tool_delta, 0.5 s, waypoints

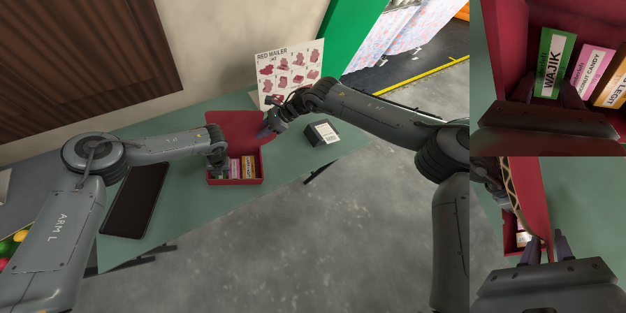R 101 543 403, -61 79 -1, -2 0 100, 30. L -69 711 291, 0 100 0, 100 0 2, 53. Base. Head 0 62. Camera 732, 0 88 47, 100 0 0

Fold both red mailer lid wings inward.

R500500500500500500470 L502501424498507516500 B500500500
